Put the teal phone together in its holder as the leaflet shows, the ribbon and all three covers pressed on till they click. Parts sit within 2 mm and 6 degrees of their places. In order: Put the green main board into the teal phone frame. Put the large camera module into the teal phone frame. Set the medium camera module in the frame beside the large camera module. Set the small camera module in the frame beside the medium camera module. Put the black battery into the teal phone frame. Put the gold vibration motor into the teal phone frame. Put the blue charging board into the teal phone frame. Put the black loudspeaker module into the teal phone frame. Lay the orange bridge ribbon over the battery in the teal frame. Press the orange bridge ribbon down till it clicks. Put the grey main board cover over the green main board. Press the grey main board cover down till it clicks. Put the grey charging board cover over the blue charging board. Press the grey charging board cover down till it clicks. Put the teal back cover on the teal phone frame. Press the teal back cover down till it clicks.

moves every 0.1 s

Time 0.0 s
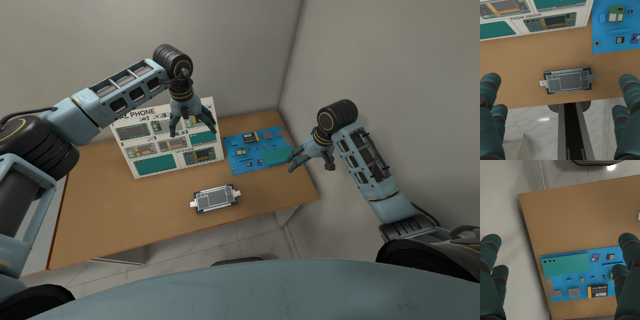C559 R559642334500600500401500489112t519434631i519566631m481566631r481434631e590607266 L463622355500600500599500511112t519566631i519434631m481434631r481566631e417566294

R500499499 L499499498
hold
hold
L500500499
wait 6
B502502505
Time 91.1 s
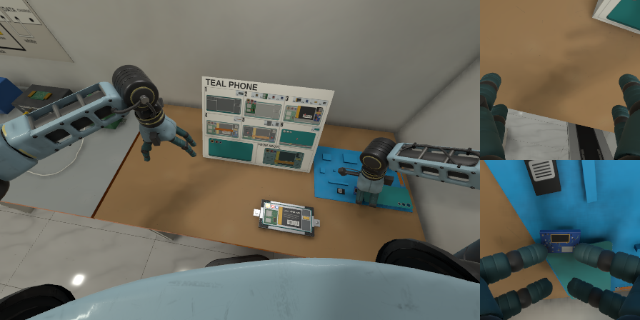C559 R610659312532594485542500591020t519482609i519519609m481515608r481485608e623558270 L450619332500600500599500511112t519566631i519434631m481434631r481566631e394566279

hold
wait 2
R499497499
R497495498
R487491492500498501500
R473487485500496502500
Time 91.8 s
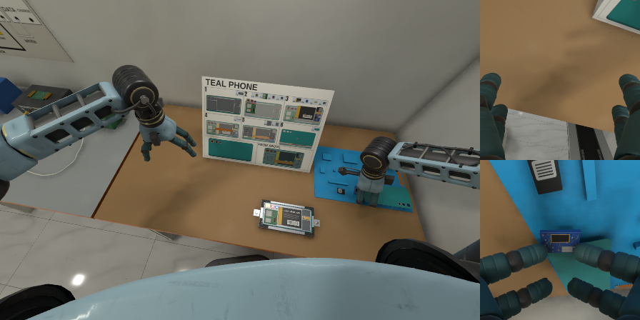C559 R610658312532594485542500591020t519482609i519519609m481515608r481485608e623558270 L450619332500600500599500511112t519566631i519434631m481434631r481566631e394566279

R454486474499494503500
R438486465499492504500
R427490458498490504500
R421495455498489505500m500500499r500501499
R419502454497488505500t500503498i500495497m500499499e482517533
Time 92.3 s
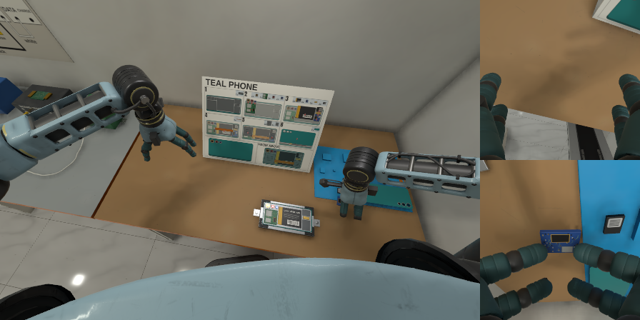C559 R590654302529595487533502594020t519482609i519519609m481515608r481485608e623558270 L450619332500600500599500511112t519566631i519434631m481434631r481566631e394566279

R421508455497488505500r500502499e474522542
R430513460497490504500m500498499r500502499
R443515466498492504500i500494497
R463515477
R480514487499497502500
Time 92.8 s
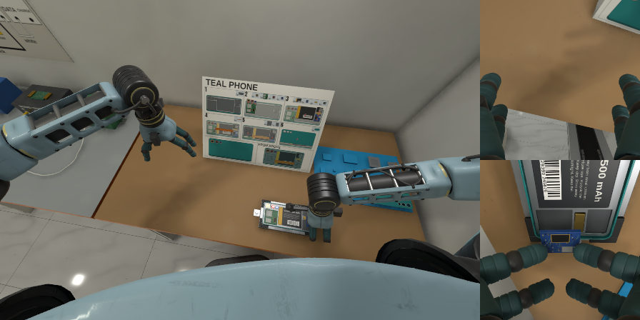C559 R562658286526596489519506598020t519482609i519519609m481513607r481487607e613567284 L450620332500600500599500511112t519566631i519434631m481434631r481566631e394566279

R493510495
R499507498i500496498m500501501r500499501
Rt500502499i500497498m500502501r500498501
hold
hold
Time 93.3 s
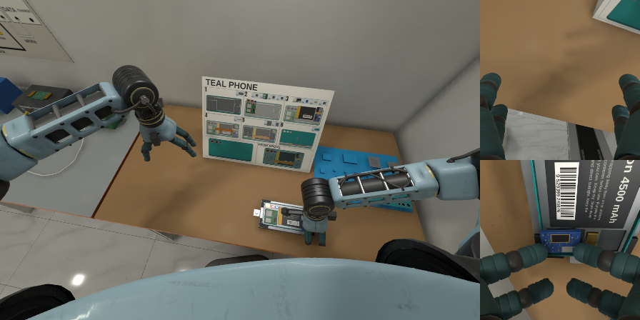C559 R560661285525596488518507598020t519482609i519519609m481514607r481486607e612569286 L450620332500600500599500511112t519566631i519434631m481434631r481566631e394566279

R500500500
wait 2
R501501500501499500500
R503502501
R504502501501499501500
R504502501
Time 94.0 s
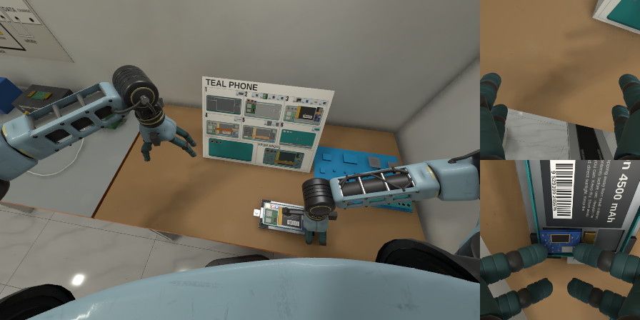C559 R561662286525596489517507598020t519482609i519519609m481514608r481485608e612569285 L450620332500600500599500511112t519566631i519434631m481434631r481566631e394566279

R503502501
R502502501
R501502500500500497500
R500501500500500494500
R499501499500500493500
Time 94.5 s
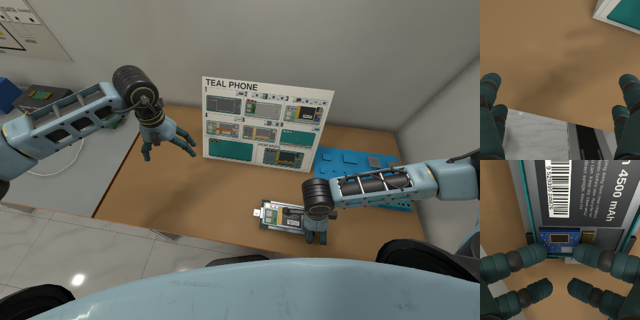C559 R562662286528595489517506598020t519482609i519518608m481514608r481485608e612569286 L450620332500600500599500511112t519566631i519434631m481434631r481566631e394566279

R499500499500500493500
hold
hold
Rt500501500i500499500
Rt500499500i500501500m500501500r500499500
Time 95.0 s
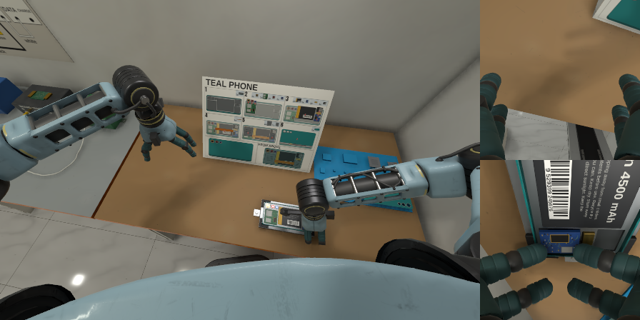C559 R562662286532594489518505598020t519482609i519519608m481514608r481485608e609571288 L450620332500600500599500511112t519566631i519434631m481434631r481566631e394566279

Rt500496500i500503500m500503500r500496500
Ri500504500m500504500
hold
Rt500497501
Rt500497501i500504501
Ri500504502
R500498499t500496502i500504502
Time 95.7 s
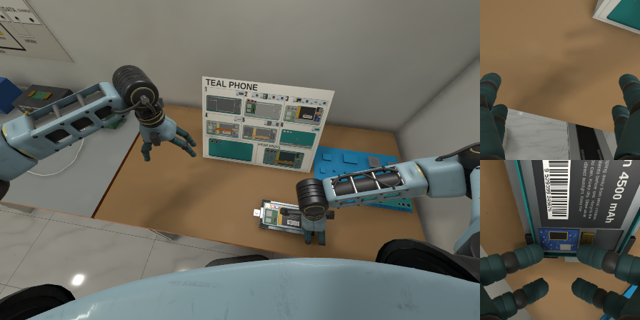C559 R562662286532594489518505598025t519479608i519521607m481518608r481481608e609571288 L450620332500600500599500511112t519566631i519434631m481434631r481566631e394566279

R500496499i500504502
R500492499
R500489498i500501501
R500490499t500501500i500497500m500502501r500498501
Rt500502499i500497500
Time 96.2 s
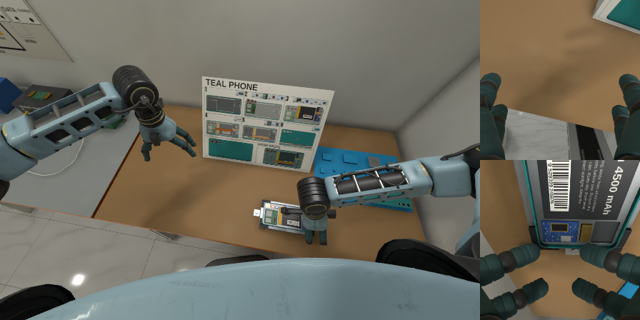C559 R562659286532594489518505598030t519476610i519523609m481519608r481481608e610570287 L450620332500600500599500511112t519566631i519434631m481434631r481566631e394566279

R500497499m500503501r500497501
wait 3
R500499499t500501499i500498499m500498499r500502499
R501498501501502500500t500503498i500496498m500496498r500504498
R507496506501512501500t500501500i500499500m500499500r500501500
R516494514502525502500t500502499i500497499m500497499r500503499
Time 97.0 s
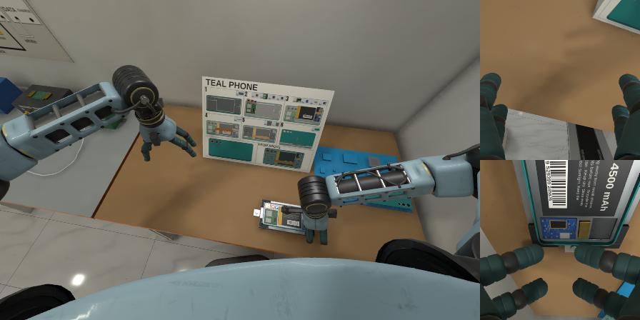C559 R562658287532594489520505598023t519480608i519519608m481519607r481481608e611569287 L450620332500600500599500511112t519566631i519434631m481434631r481566631e394566279

R528493524503543504500t500499501i500501501m500501501r500499501e524479475
R538494532504558505500t500500501m500501501r500499501e527476468
R545495538506568505500t500500501e527475464
R548498540508573504500m500501501r500499501
R549501541509575502500
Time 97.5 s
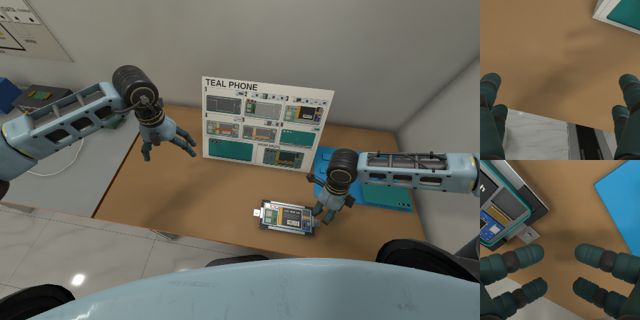C559 R573656296516596477573504568024t519480609i519520609m481520608r481480608e620561275 L450620332500600500599500511112t519566631i519434631m481434631r481566631e394566279

R548504540509574500500
R542507535508566499500
R535509529507554498500
R523510518505536499500
R512509510503520499500
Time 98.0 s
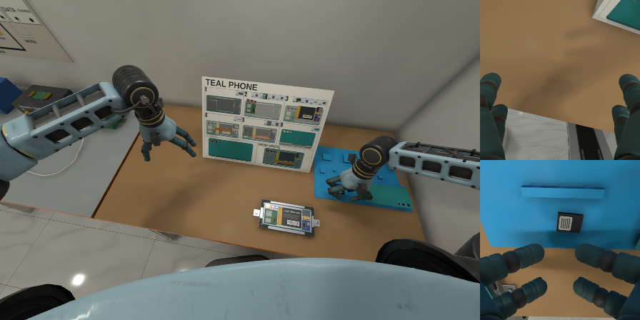C559 R590659311496598482598501482024t519480609i519520609m481520609r481480609e623559269 L450620332500600500599500511112t519566631i519434631m481434631r481566631e394566279

R505507503
R501505500
hold
hold
R499500499
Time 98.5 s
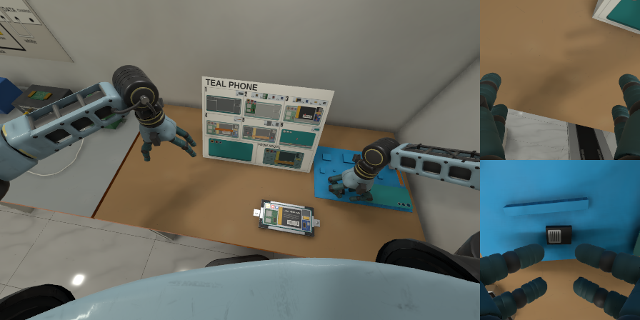C559 R591662312495599484597501475024t519480609i519520609m481520609r481480609e623559269 L450620332500600500599500511112t519566631i519434631m481434631r481566631e394566279

hold
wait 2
R499501499
R499504499
R499508499
R499510499
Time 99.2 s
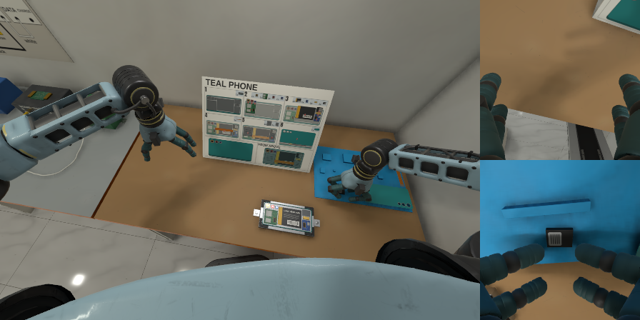C559 R591663312495599484597501475024t519480609i519520609m481520609r481480609e623560270 L450620332500600500599500511112t519566631i519434631m481434631r481566631e394566279

R499510499
R499509499500500499500
hold
hold
hold
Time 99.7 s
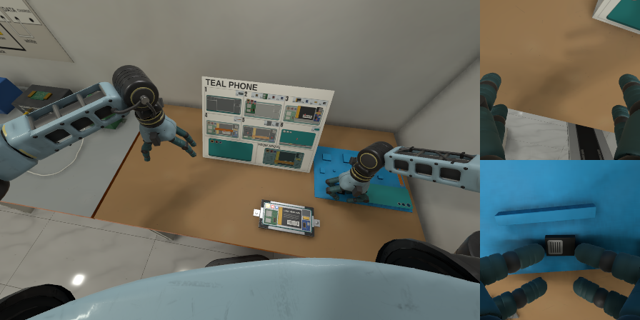C559 R591666312496599484597500475024t519480609i519520609m481520609r481480609e622561271 L450620332500600500599500511112t519566631i519434631m481434631r481566631e394566279

hold
Rt500505500i500495500m500495500r500505500
hold
Rt500505500r500505500
Rt500505500i500495500m500495500r500505500
Rt500501499i500498499m500498499r500502499
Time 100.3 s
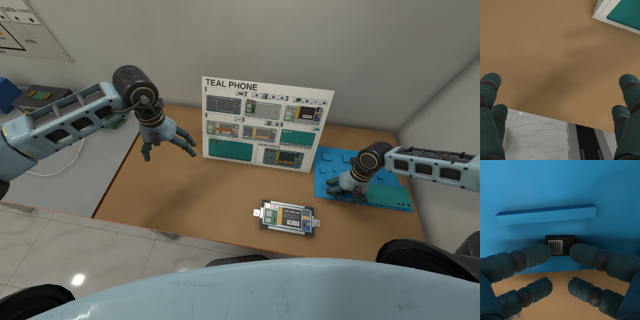C559 R591666313496599484597500475014t519485609i519516609m481514609r481486609e622561271 L450620332500600500599500511112t519566631i519434631m481434631r481566631e394566279

Rt500502499i500496498m500496498r500504498
Rt500502498i500495497
R500498499t500503498m500497498r500503498
R500495499t500504498i500494497m500497499
R500490499r500502499
R499485499t500503499i500496498m500500501r500500501
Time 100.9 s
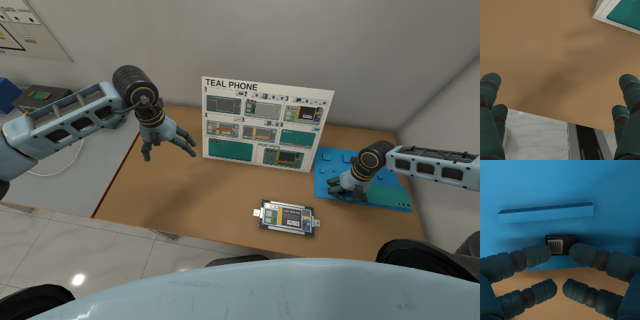C559 R591664312496599484597500475014t519485609i519516609m481510607r481490606e622561271 L450620332500600500599500511112t519566631i519434631m481434631r481566631e394566279

R499483499t500502499i500497498m500502501r500498501
R500484499
R499488499
hold
hold
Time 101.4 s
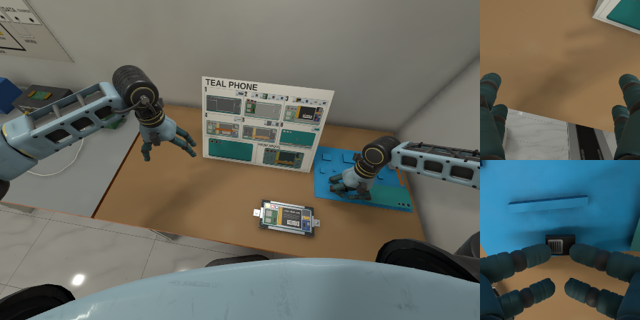C559 R591660312496599484597500475014t519485609i519516609m481512608r481488608e623559268 L450620332500600500599500511112t519566631i519434631m481434631r481566631e394566279

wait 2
R500498499
R499497499500499500500
R498494498500495500500
R496492497500489500500
R491491496501477501500
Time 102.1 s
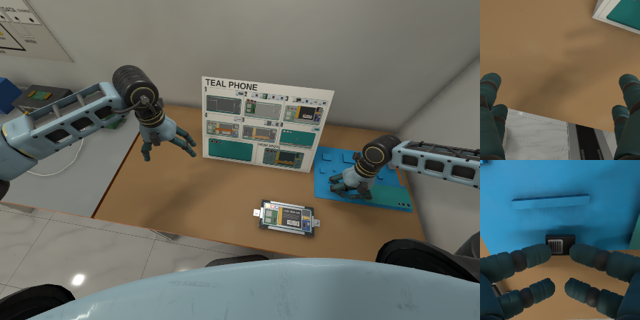C559 R591658312496599483598500479014t519485609i519516609m481512608r481488608e623558268 L450620332500600500599500511112t519566631i519434631m481434631r481566631e394566279

R487491494501465501500
R481493492501450502500
R477495491501438502500e496502510
R474497490501429502500i500495498m500499500r500501500e495501513
R472499489501424503500i500495497
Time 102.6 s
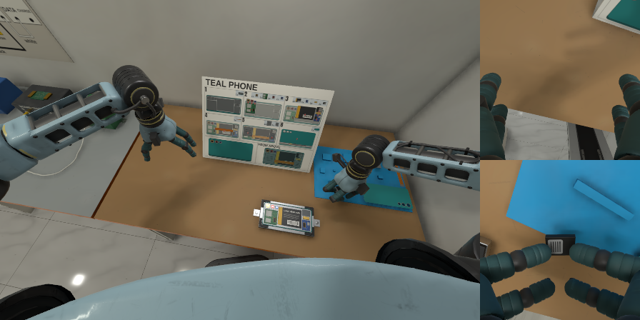C559 R584656310505599485591502542014t519485609i519516609m481512608r481488608e623559270 L450620332500600500599500511112t519566631i519434631m481434631r481566631e394566279

R472499488500422503500t500503499m500498499r500502499
R472499488500421503500t500503498i500494496r500502499
R472499488499421503500t500504498
R472499488498420503500m500499499r500502499
R472500488498420503500
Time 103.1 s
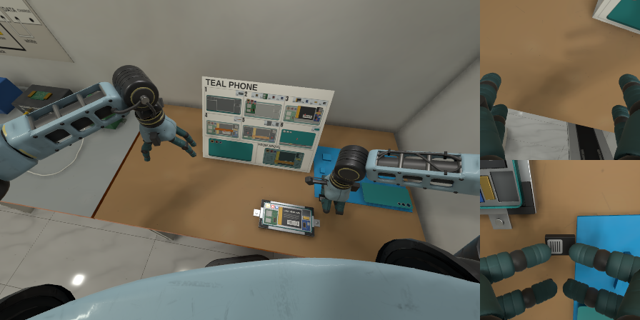C559 R574656306512599495510504599014t519485609i519515609m481510607r481490607e621560273 L450620332500600500599500511112t519566631i519434631m481434631r481566631e394566279

R472500488497420503500e494502512
R472500488497422502500
R473500489497424501500
R475502489497430500500
R479505491498439500500
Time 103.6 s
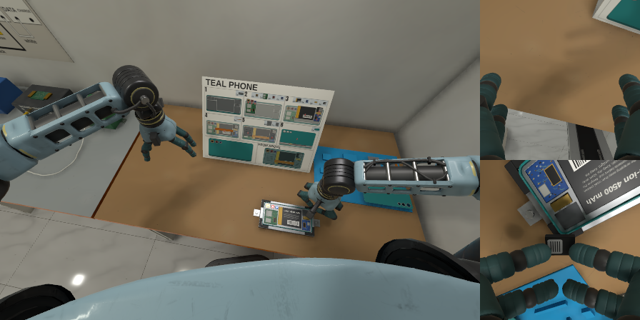C559 R564656302511599503420507559014t519485609i519515609m481510606r481491606e619561278 L450620332500600500599500511112t519566631i519434631m481434631r481566631e394566279

R484508493498454500500
R489511495499468500500
R493512498499481500500
R495511499i500494497m500500501r500499501
R497509500500496500500t500503499i500496498m500502502r500498502
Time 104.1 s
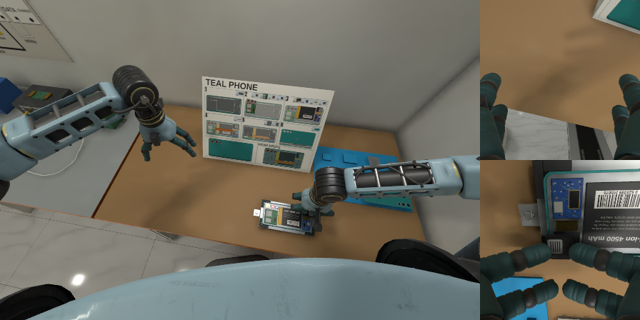C559 R559660301509599506402508518014t519485609i519515609m481510606r481491606e616564282 L450620332500600500599500511112t519566631i519434631m481434631r481566631e394566279

R498506501
Rr500498501
Rm500501500
hold
hold
R499500500500499499500e496499506
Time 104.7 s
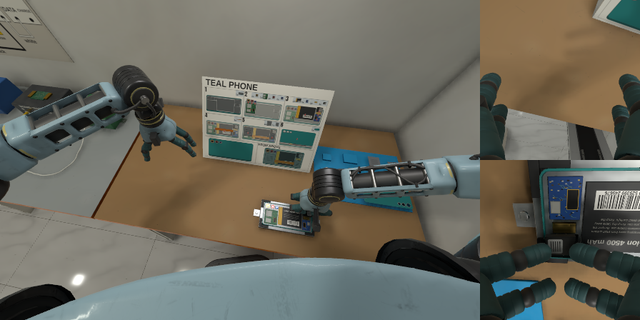C559 R559662301509599506402508517014t519485610i519516609m481512608r481488608e615565282 L450620332500600500599500511112t519566631i519434631m481434631r481566631e394566279

R499501501501499498500
R498502501
R498502501
R498502501500500499500
R498502501
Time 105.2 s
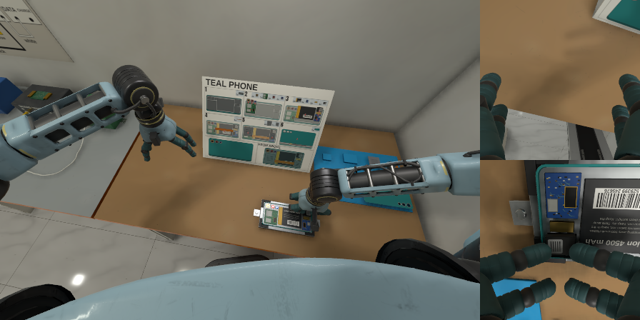C559 R558663302511599507402509516014t519485610i519516609m481512608r481488608e614565284 L450619332500600500599500511112t519566631i519434631m481434631r481566631e394566279

R499501501504500500500
R499501499507500501500
R500500498509500502500
R500500498508500502500
R500499499506500501500
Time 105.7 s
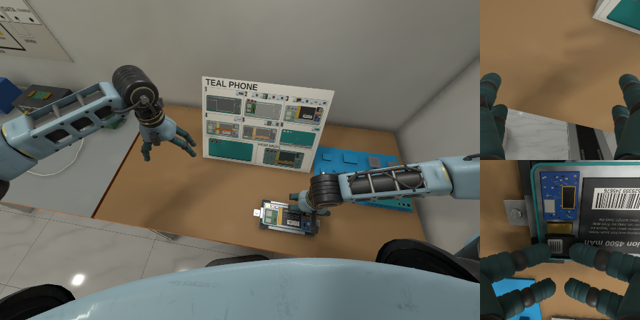C559 R558663302509599514402507517014t519485610i519515609m481512608r481488608e615565283 L450619332500600500599500511112t519566631i519434631m481434631r481566631e394566279

R500500499t500502499i500497499
Rt500501500i500499500
Rt500499500i500501500m500501500r500499500
Rt500496500i500504500m500504500r500496500
hold
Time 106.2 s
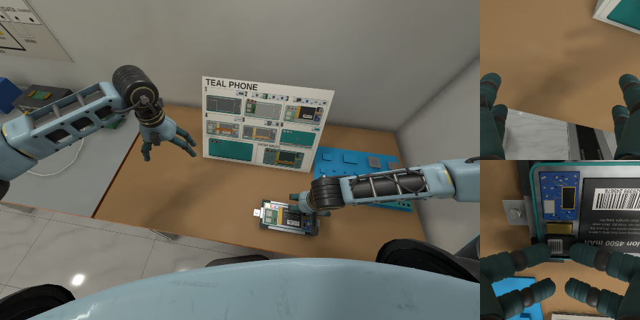C559 R558663302509598517402506517014t519485609i519516609m481513608r481487608e615566283 L450620332500600500599500511112t519566631i519434631m481434631r481566631e394566279

hold
R500500499t500497501
Rt500497501i500504501
R500500499t500497501
R500498499t500497502
R500495499t500497502i500503502
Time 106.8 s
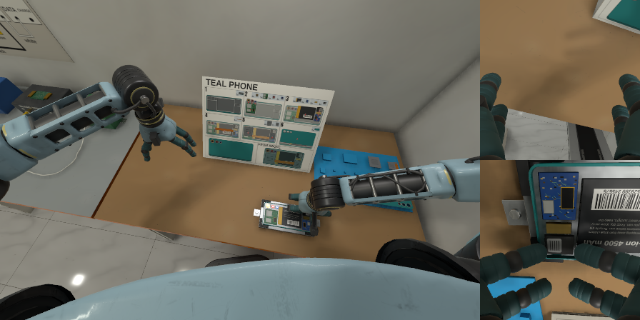C559 R558662302509598517402506517022t519482609i519520609m481516608r481484608e615566283 L450620332500600500599500511112t519566631i519434631m481434631r481566631e394566279

R501491499i500503502
R500488499i500499501
R500490499t500501499i500497499m500502500r500498500
Rt500502499i500497499m500502501r500498501
hold
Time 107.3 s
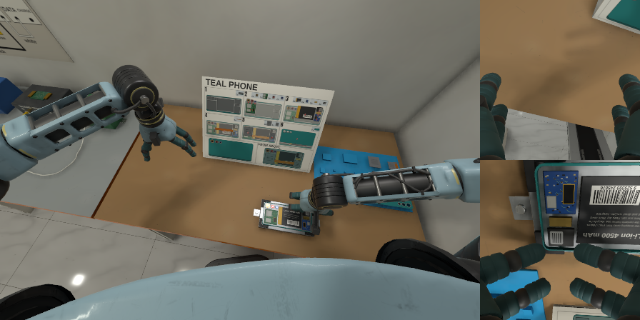C559 R558659302509598517402506517022t519481610i519519609m481517608r481483608e616564282 L450619332500600500599500511112t519566631i519434631m481434631r481566631e394566279

Rt500501499
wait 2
R500494499
R501488501
R505477505500503500500
R511468512501507500500
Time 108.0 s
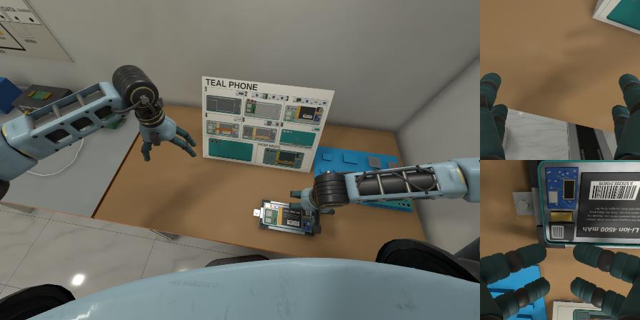C559 R558656303509598517402506518021t519481609i519519609m481517609r481483609e617563280 L450619332500600500599500511112t519566631i519434631m481434631r481566631e394566279

R523463526501514500500
R537463539502521500500
R552472550502529500500
R564482555503536500500
R573491553503540500500
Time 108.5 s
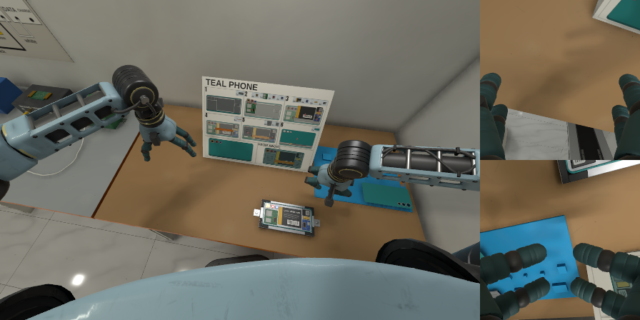C559 R573645317514598515411506544021t519481609i519519609m481517609r481483609e622556272 L450619332500600500599500511112t519566631i519434631m481434631r481566631e394566279

R578496547504542500500
R582498538504542499500
R585499529504543498500
R588499519503543498500
R590499509503543497500
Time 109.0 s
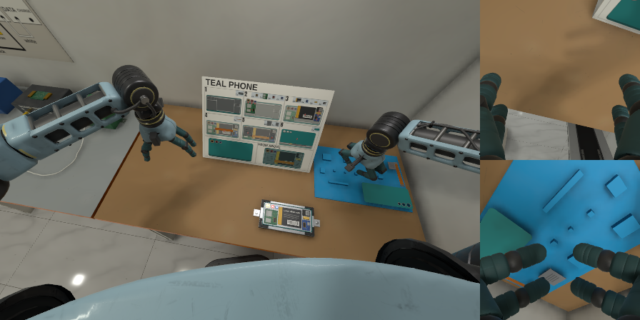C559 R604644332521597509448503585021t519481609i519519609m481517609r481483609e624555267 L450619332500600500599500511112t519566631i519434631m481434631r481566631e394566279

R592500498503543497500
R593501489503542497500
R588507482502539497500
R581513477502535497500
R564520478501527497500
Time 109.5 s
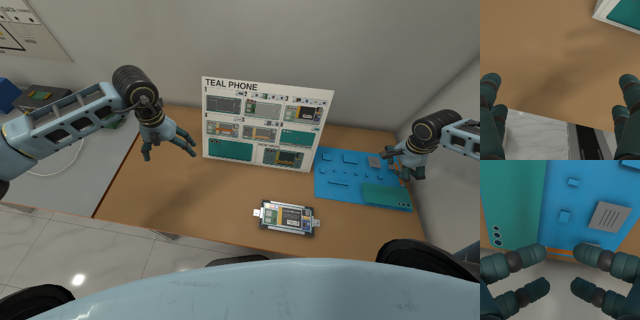C559 R638645329525597499499501600021t519481609i519519609m481517609r481483609e625554263 L450619332500600500599500511112t519566631i519434631m481434631r481566631e394566279

R546524482501520497500
R527524488e497504513
R513521493
R505514496
R501508498
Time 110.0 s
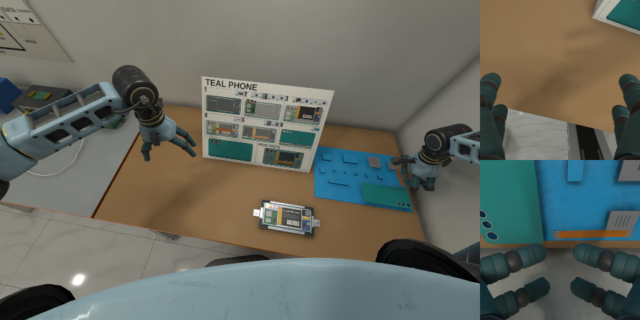C559 R650654325527596495517501599021t519481609i519519609m481517609r481483609e624556266 L450620332500600500599500511112t519566631i519434631m481434631r481566631e394566279

hold
hold
hold
hold
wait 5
Rt500503503i500499503m500500503r500500503
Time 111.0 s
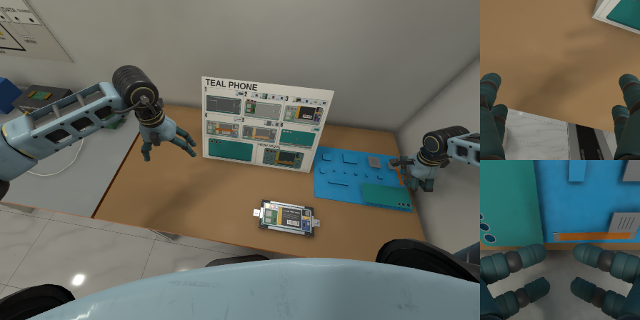C559 R650655325527596495517500599021t519481609i519519609m481517609r481483609e624556267 L450620332500600500599500511112t519566631i519434631m481434631r481566631e394566279

Rt500512510i500497514m500500514r500501514
Rt500526514i500494525m500495526r500505526
Rt500538511i500493526m500493527r500507527
Rt500544499i500494518
Rt500534492i500495508
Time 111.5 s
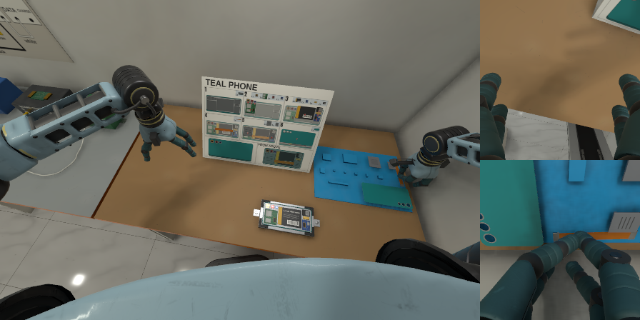C559 R650655324527596495517500599000t519512629i519521638m481514637r481486638e624556267 L450620332500600500599500511112t519566631i519434631m481434631r481566631e394566279

Ri500491501m500496502r500504501
Rt499516488i500490500m500497500
Rt496504496i500482494m500498495r500505495
Rt489492500i500482483m500498484r500500484
Rt487484502i500480470m500501471r500497471
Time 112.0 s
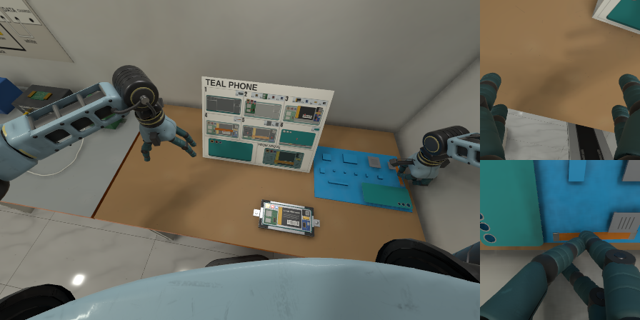C559 R650655325527596495517500599000t513516629i519525636m481508632r481493632e624556267 L450620332500600500599500511112t519566631i519434631m481434631r481566631e394566279

Rt488483502i500487468m500504471r500495473
Ri500494478
Rt495492501i500500487m500504489r500497491
Rt497496501m500502495r500496497
Ri500500497r500499497
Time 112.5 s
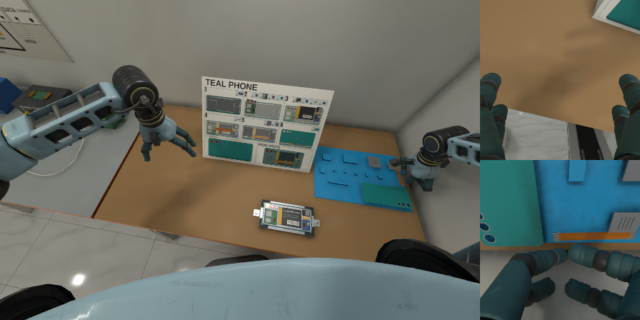C559 R650655325527596495517500599000t502500632i519515608m481512606r481487609e624556267 L450620332500600500599500511112t519566631i519434631m481434631r481566631e394566279

R499500499i500499498r500500497
R500503499
R502507499i500499499
R505512500501501500500t499501500i500499499
R505514500i500499499
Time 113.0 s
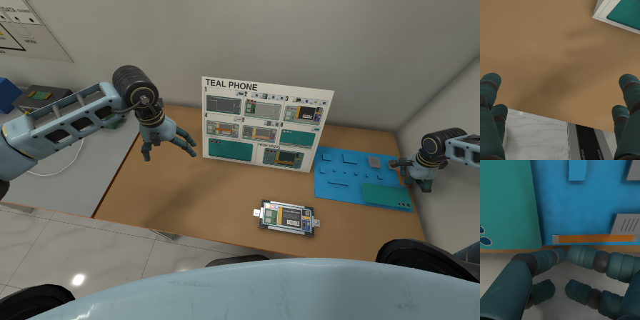C559 R651658325527596495517500599000t502499632i519514606m481512605r481488606e624557268 L450620332500600500599500511112t519566631i519434631m481434631r481566631e394566279

R505514501
R503511500
R502507500
R500504499
hold
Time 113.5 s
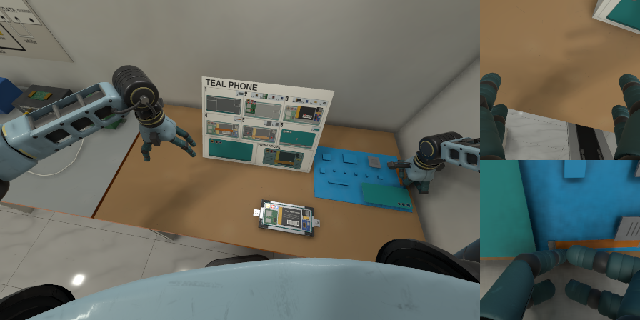C559 R653662325527596496517500598000t501500632i519513606m481512605r481488606e622559271 L450620332500600500599500511112t519566631i519434631m481434631r481566631e394566279

R498501499
R495501500
R491501500
R486501500500500500500t500499501
R483501500
